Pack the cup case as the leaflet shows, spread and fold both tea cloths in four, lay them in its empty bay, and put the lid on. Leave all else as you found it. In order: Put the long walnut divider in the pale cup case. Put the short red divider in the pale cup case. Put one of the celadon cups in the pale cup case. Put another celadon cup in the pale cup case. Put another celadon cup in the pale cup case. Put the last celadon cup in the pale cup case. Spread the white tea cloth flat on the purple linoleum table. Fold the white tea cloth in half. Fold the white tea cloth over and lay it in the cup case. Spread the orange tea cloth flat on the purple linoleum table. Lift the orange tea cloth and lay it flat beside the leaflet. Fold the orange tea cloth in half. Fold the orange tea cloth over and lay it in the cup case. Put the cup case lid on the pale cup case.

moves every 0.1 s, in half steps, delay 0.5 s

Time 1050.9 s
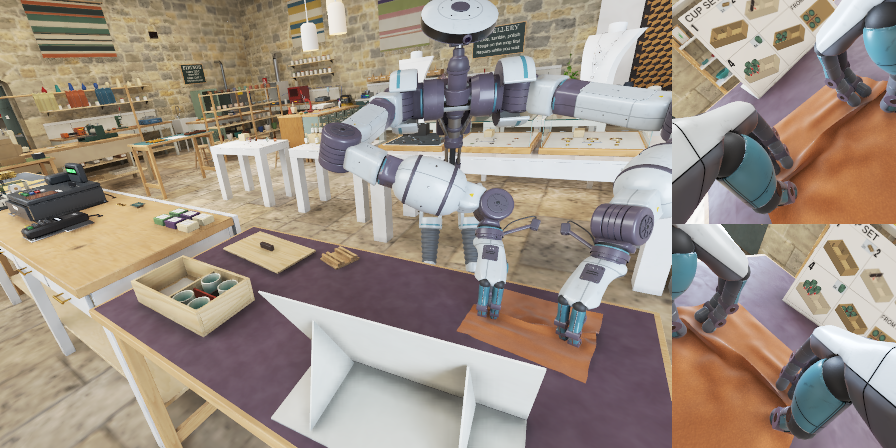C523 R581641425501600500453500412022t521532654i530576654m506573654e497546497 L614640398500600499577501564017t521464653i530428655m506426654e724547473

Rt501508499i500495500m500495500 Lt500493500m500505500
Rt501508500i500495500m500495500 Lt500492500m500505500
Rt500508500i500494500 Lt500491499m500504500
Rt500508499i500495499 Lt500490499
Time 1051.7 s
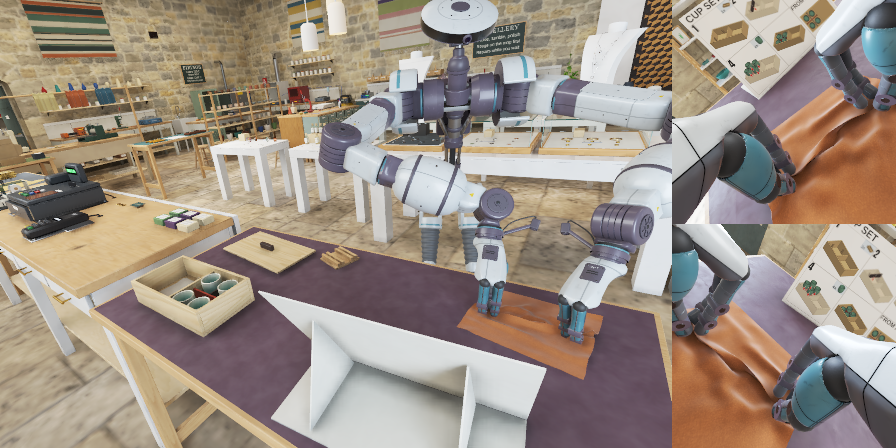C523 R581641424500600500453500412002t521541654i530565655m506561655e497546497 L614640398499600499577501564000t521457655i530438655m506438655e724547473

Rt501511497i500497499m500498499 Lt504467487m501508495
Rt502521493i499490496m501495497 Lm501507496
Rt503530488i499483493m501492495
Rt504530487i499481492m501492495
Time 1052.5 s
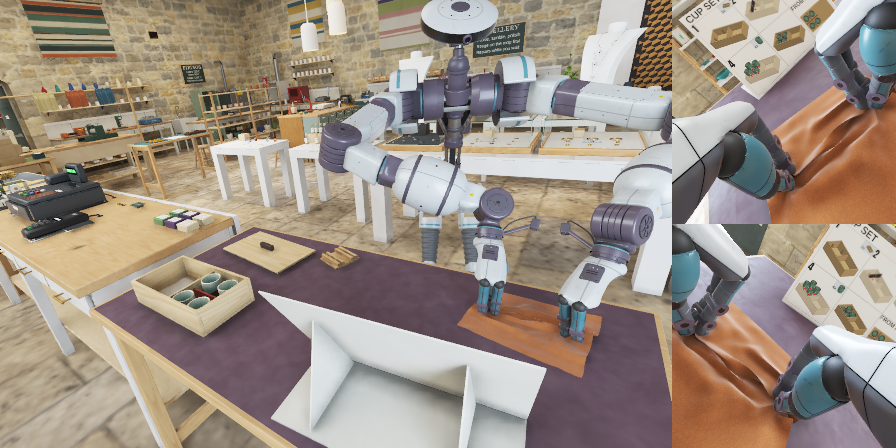C523 R581641424500600499453500412000t521551654i530563655m506559654e497546497 L614640398499600499577501564000t520454655i531438655m506442653e724547473

R498480499 L501482498e504486501
R498460499 L501462498e509476502
R501450502 L500450500e509474502
R501468504 L501468504
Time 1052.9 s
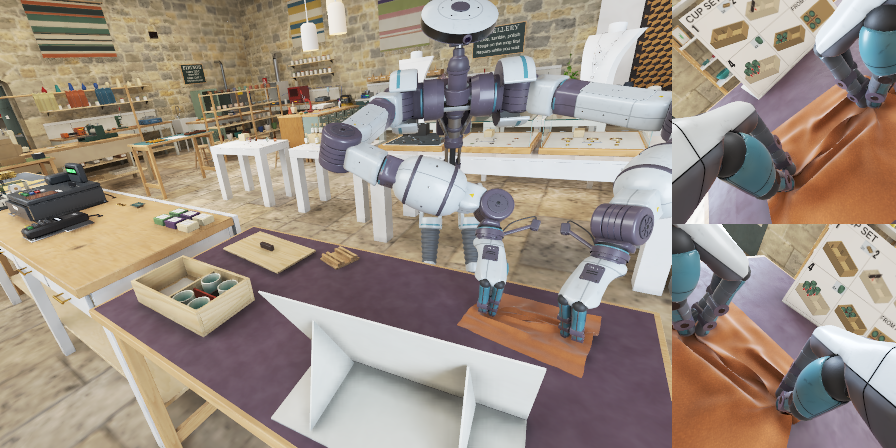C523 R581641424500600499453499412000t519552653i525564655m506557653e497546497 L614640398499600499577501564000t520454654i531438655m505442653e724547473

L501488502
Rt502500500i504500500m500507502
hold
hold
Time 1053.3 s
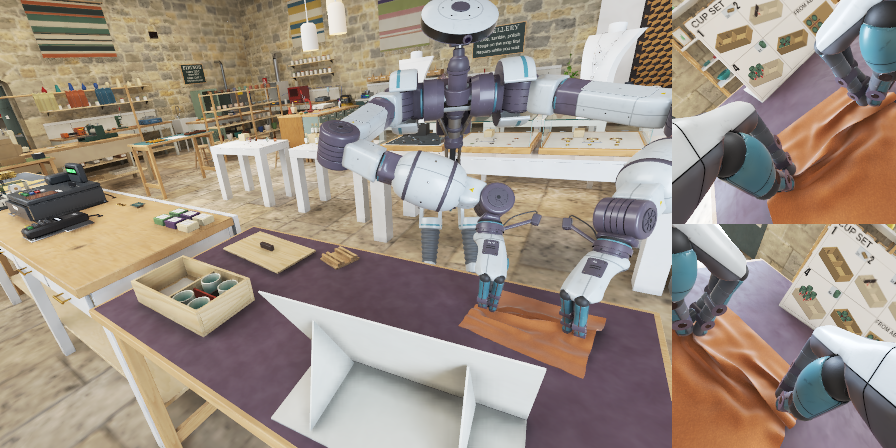C523 R581635424500600499452499412000t519552653i526564655m506557653e496543497 L614635397499600499577501564000t520454654i531438655m505442653e725544473

Rt501502500m500503501
R501498504t501505499i500497499m500500499 L501498504
R503498503t501503499i500498499m500500499 L503498503
R503498503t501501499i500499499
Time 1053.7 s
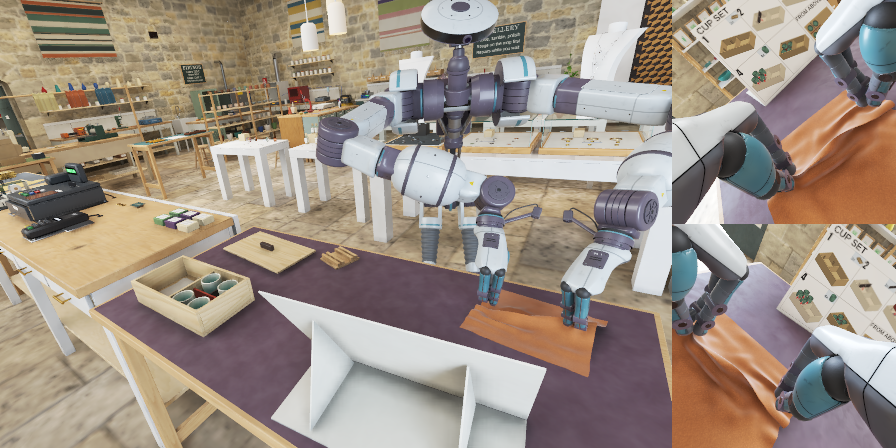C523 R581633424500600499452499412000t520551653i528565655m506559653e495541497 L614632398499600499577501564000t520454654i531438655m505442653e726543474

Rt502502499
Rt502503499i500498499
Rt502504499i500497499m500499500
hold
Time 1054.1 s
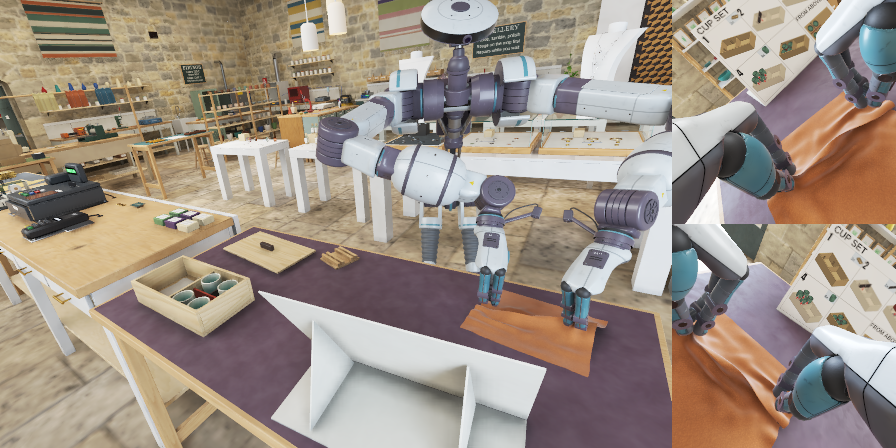C523 R581632424500600499452499412000t520551654i530565655m506564654e495541497 L614632398499600499577501564000t520454654i531438655m505442653e726543474

hold
hold
Rt501503499i500498499
hold
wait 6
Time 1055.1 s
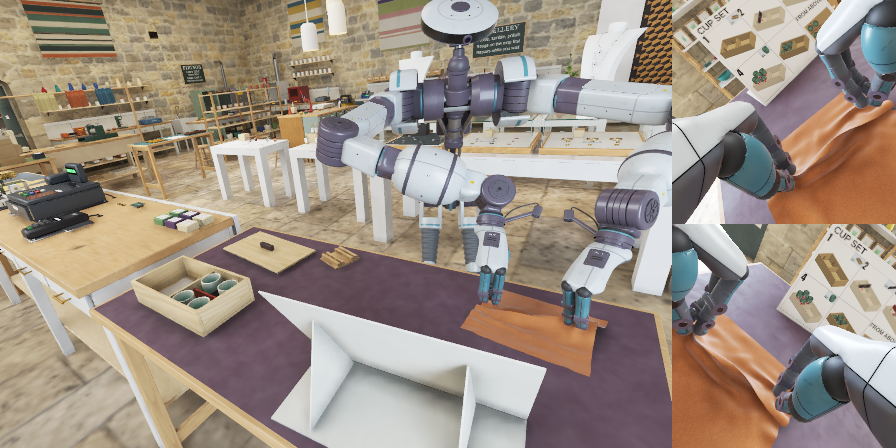C523 R581632425500600499452499412000t520551653i530565655m506564654e495541497 L614632398499600499577501564000t520454654i531438655m505442653e727542474

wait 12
Rt501502499
hold
hold
R502502501t501500499i500501500m500501500
R505502503t501499500m500502500
R507502504t500493500i500506500m500507500
R507502504500502500500t500496500i500503500m500504500
R507502504t500494500i500506500m500506500
R507502504i500503500
R507502504t501495500i500506500m500506500
R507502504t501493501i500507501m500507501
Rt501491501i499509500m500510501
